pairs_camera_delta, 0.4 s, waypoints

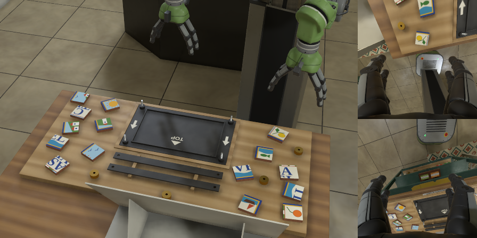R -16 -256 1546, -1 75 66, 88 33 -35, 126, tips 18 -74 147, 18 74 147, -18 74 147, -18 -74 147. L 347 -81 1356, -1 75 66, -88 -33 35, 126, tips 18 74 147, 18 -74 147, -18 -74 147, -18 74 147. Base. Camera 1004, 1 -75 -66

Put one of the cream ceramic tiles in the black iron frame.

R: position x=-6 y=+3 z=+1 rotation rx=+0.1 ry=+0.3 rz=-0.3 | L: position x=-6 y=+1 z=+0 rotation rx=+0.1 ry=+0.3 rz=-0.3 | base forward=+63 left=-63 turn_left=+3.4
